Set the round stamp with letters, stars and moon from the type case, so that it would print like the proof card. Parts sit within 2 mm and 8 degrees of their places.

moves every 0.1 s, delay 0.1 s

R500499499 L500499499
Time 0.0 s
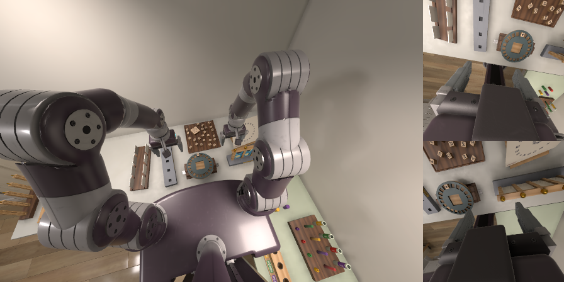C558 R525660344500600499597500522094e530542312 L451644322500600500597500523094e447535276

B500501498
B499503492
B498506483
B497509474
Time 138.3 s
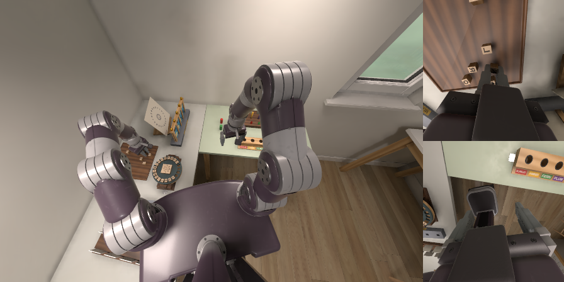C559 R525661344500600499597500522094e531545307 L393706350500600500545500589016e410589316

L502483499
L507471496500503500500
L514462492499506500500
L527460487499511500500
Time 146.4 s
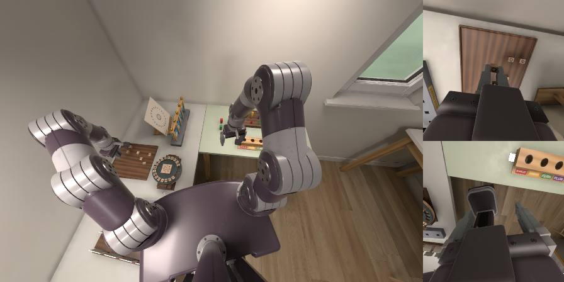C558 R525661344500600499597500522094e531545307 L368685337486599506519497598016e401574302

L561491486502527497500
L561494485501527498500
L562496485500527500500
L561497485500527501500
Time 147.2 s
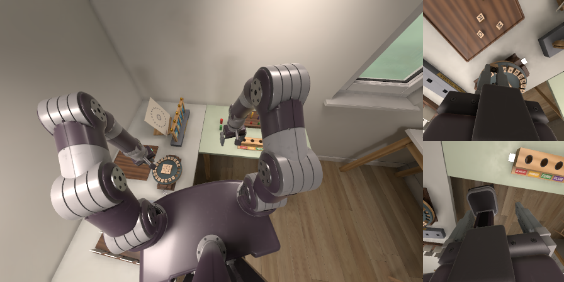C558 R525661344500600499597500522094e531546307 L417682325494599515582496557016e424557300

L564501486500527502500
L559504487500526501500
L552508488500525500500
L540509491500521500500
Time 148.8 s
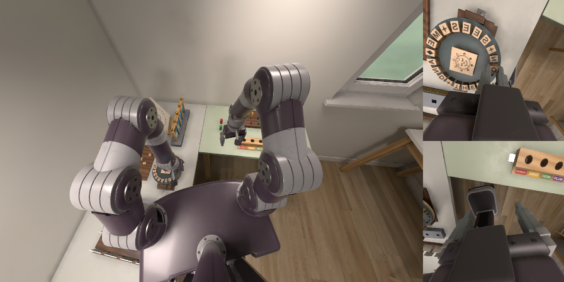C559 R525662344500600499597500522094e531546307 L452690317499598518600500503016e452563306

L500505498
L499505499
L500506499
hold
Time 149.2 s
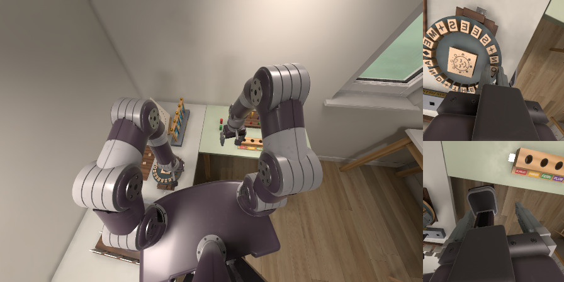C558 R525662344500600499597500522094e531546307 L452693317499598518600500503016e452566307

hold
hold
L500499499500500500510
L500499499500500500507
hold
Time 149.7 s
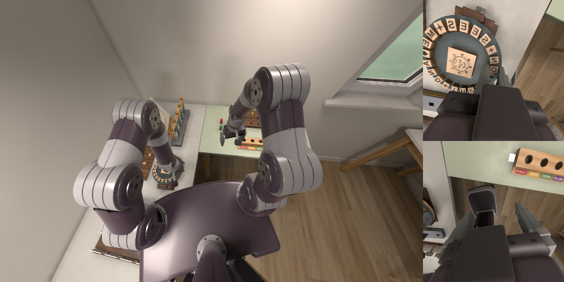C558 R525661344500600499597500522094e531546307 L452693317499598518600501503026e452567308

hold
L499495499
L499488499
L490482501499500500500
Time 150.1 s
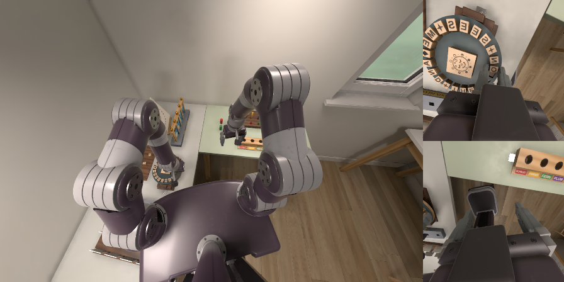C559 R525662344500600499597500522094e531546307 L452692317499598518600501503023e452566307

L475480505498500501500
L459484509496499501504
L448490512495499501500
L451495511495499501500
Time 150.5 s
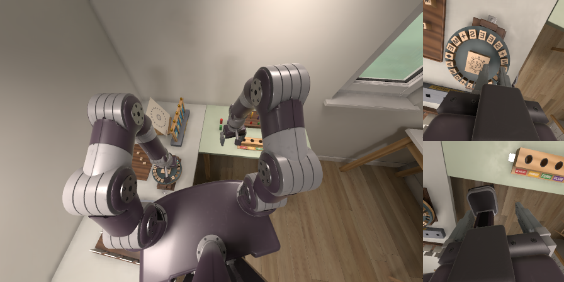C558 R525661345500600499597500522094e531546308 L442685320498599515600501504027e442559304

L466499506496500500500
L479502503498500500500
L483501502499500500500
L483501502499499500500
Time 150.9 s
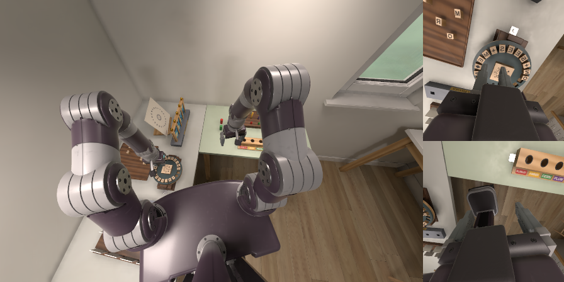C559 R525661344500600499597500522094e531546307 L428684323498600509600502504027e432559303

L483501503499499500500
L482501504499500500500
L483502503498500500500
L485504501
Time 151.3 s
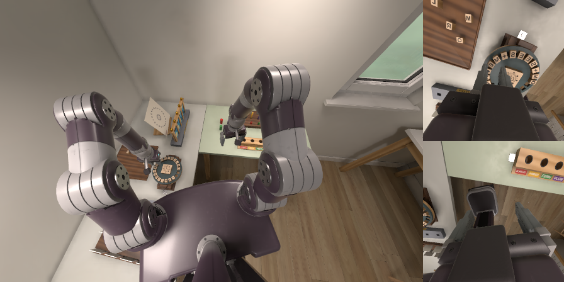C558 R525661344500600499597500522094e531546307 L420685325498600507600502505027e427560304

L486505501499500500500
L486506503499500500500
L485506503
L485506503499500500500
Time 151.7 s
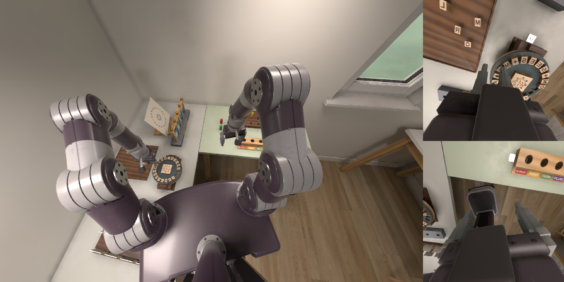C558 R525661344500600499597500522094e531546307 L414687326499600504600501505027e422563305

L486506502498500499500
L485506503
L477511505498499500500
L469517507498499500500
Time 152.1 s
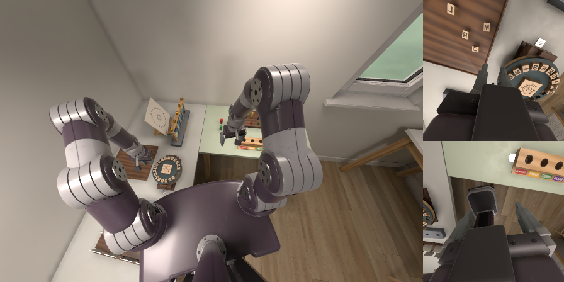C559 R525661344500600499597500522094e531546307 L408690328500600502600500505027e417567306

L470517507
L478512505
L488505502
hold
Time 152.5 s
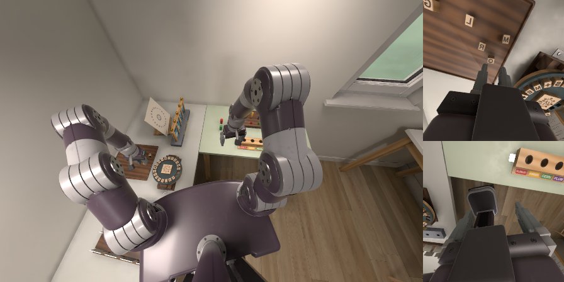C559 R525661344500600499597500522094e532546307 L397697331501600500600499506027e410575307

hold
hold
L500509499500499500500
L500517499
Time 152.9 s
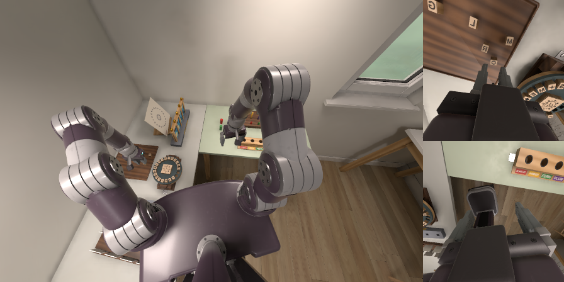C558 R525661344500600499597500522094e531546307 L395697331500600500600500506027e409575308

L500519499
L501516499
L501510499
L501504500
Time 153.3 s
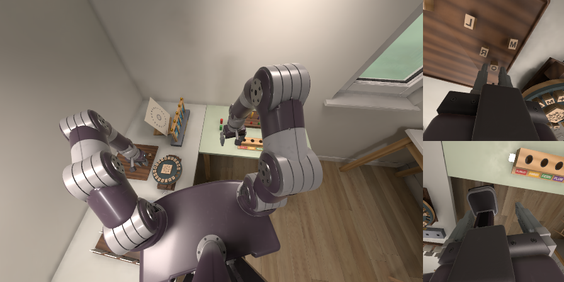C559 R525661344500600499597500522094e531546307 L395705331500600500600500506027e408582310

L500501500
hold
hold
L501499499500500500473
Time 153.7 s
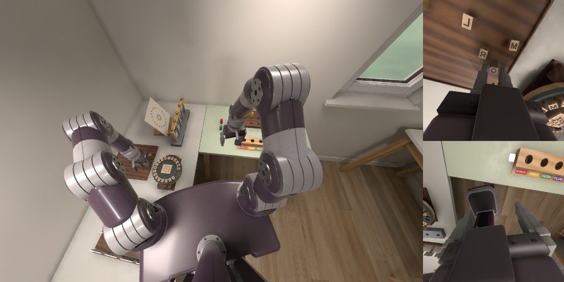C559 R525661344500600499597500522094e531546307 L395707331500600500600500506027e407583310

hold
hold
hold
L500497500
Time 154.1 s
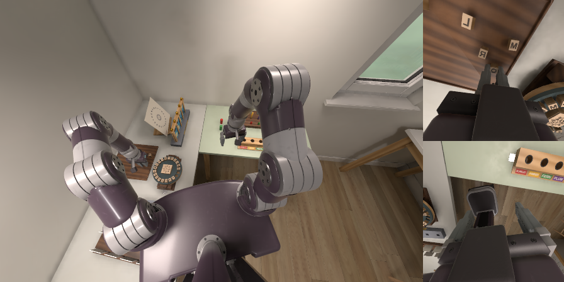C559 R525661344500600499597500522094e531546307 L395707331500600500600500506016e407583310

L500491499
L502484499
L507473497500501500500
L514463495500503500500
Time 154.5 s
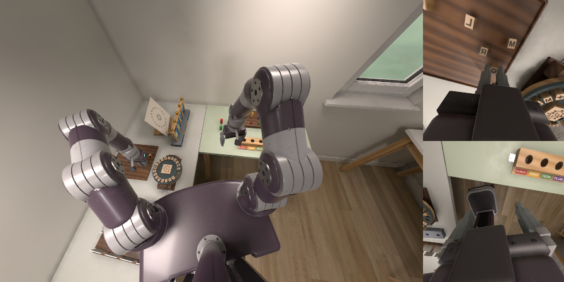C559 R525661344500600499597500522094e531546307 L396702331500600500600500506016e408580309

L526461490499505500500
L537464487499506499500
L545472485500507499500
L549480483500509499500
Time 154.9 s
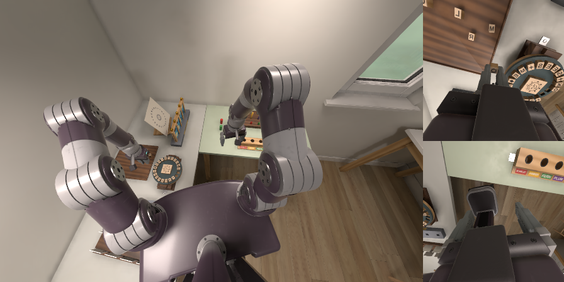C558 R525661344500600499597500522094e531546307 L407687327500600501600500499016e416565305

L551487482499509499500
L553493482499508499500
L554497482500509499500
L553501481500509499500
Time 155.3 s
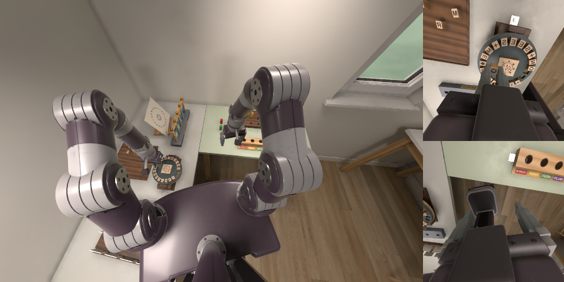C558 R525661344500600499597500522094e531546307 L428682320500600500599500487016e430557302

L549506483499508499500
L543510485499507499500
L531510489500506500500
L519507493500504500500
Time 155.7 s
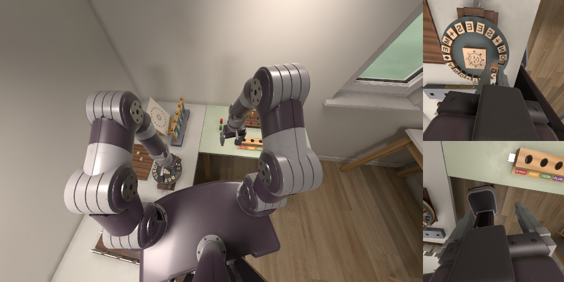C558 R525662344500600499597500522094e531546307 L447685313500600500597500476016e445558304

L509503497
hold
hold
L500499499
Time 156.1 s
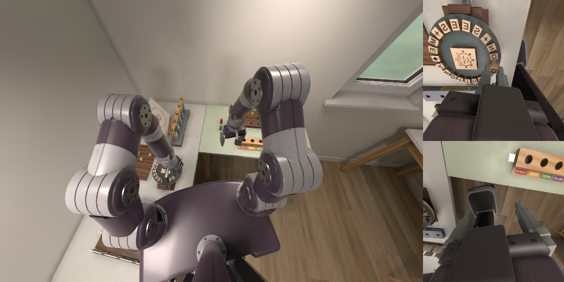C558 R525661344500600499597500522094e531546307 L451687312500600500596500474016e449560304

L500500499
Re500500501 L500505499e499506496
L500510499
L500510499
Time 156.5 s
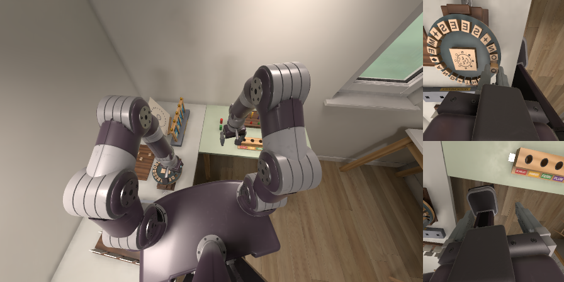C558 R525661344500600499597500522094e531545308 L451688312500600500596500474016e449560303

L500507499
L500506498
L500505499
L500505499
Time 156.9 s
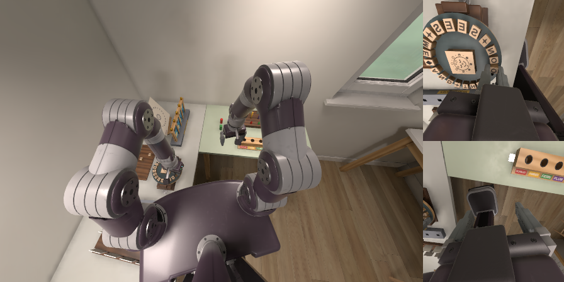C558 R525661344500600499597500522094e531545307 L451691312500600500596500474016e449564304

L500506499
hold
L500500499
hold
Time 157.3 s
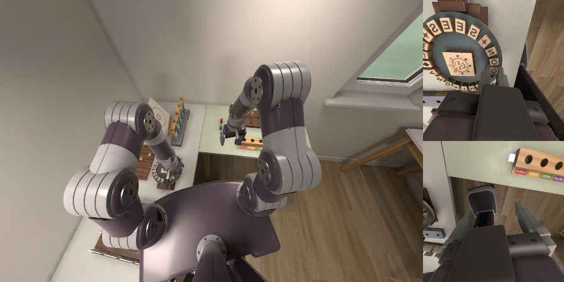C558 R525661344500600499597500522094e531545308 L451693312500600500596500474016e449566304

hold
L500500499500500500510
L500500499500500500507
L500498499
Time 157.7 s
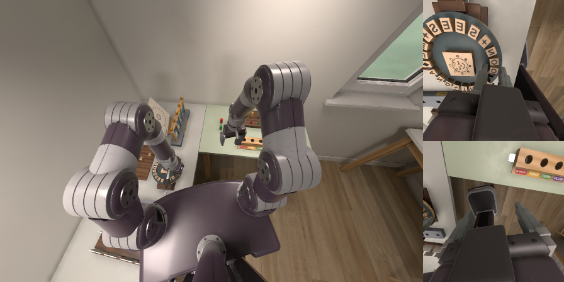C558 R525661344500600499597500522094e531545308 L451693312500600500596500473026e449566304

L500492499
L497485501501497500500
Re500500499 L487481508500486500500e489482505
L477482515500475500504
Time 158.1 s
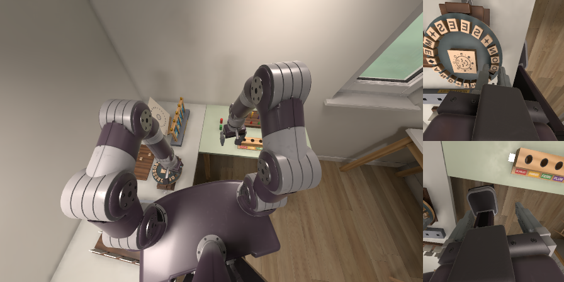C558 R525661344500600499597500522094e531545308 L450689313500600500597500477023e449563303

L470488520500467500500
L467494520500464500500
L465497521500463500500
L465498522500462500500
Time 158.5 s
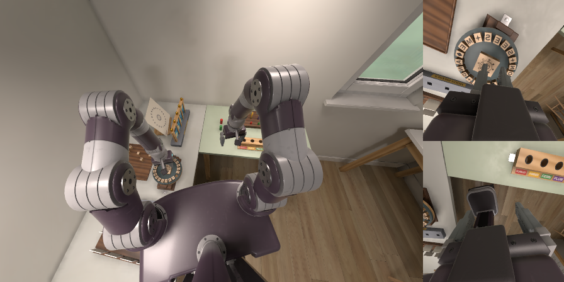C559 R525662344500600499597500522094e531546307 L437685321501600500597499525027e439559306

L465500522500462501500
L465502522500462501500
L466506522500463501500
L467509521500464501500
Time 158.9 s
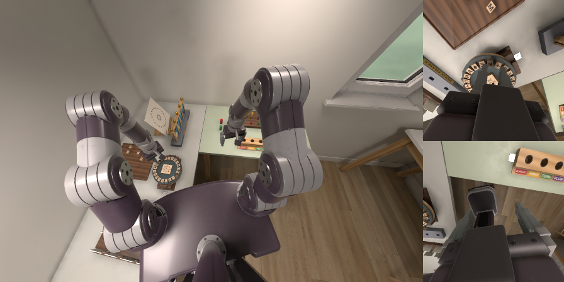C558 R525662344500600499597500522094e531546307 L424686330501600500574500568027e429562308

L468513520500465501500
L469516521501466501500
L470518520501466501500
L472518519501468501500
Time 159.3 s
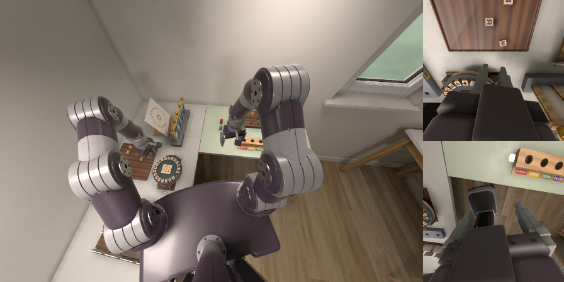C559 R525662344500600499597500522094e531546307 L409692341501600499524500597027e421570312

L477515515501474501500
L484510511501482501500
L492505506501491500500
L498501501500497500500
